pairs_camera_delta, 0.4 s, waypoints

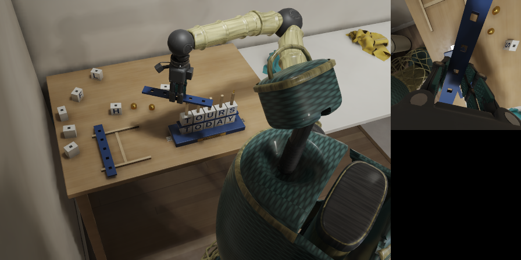R -66 -134 1370, -8 67 74, 22 -71 67, 35. Base. Camera 1178, 6 -66 -75

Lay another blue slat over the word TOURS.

position x=+111 y=-33 z=+18 rotation rx=+2.4 ry=-18.3 rz=-20.8 grip=-11 | base forward=+0 left=+0 turn_left=+0.0
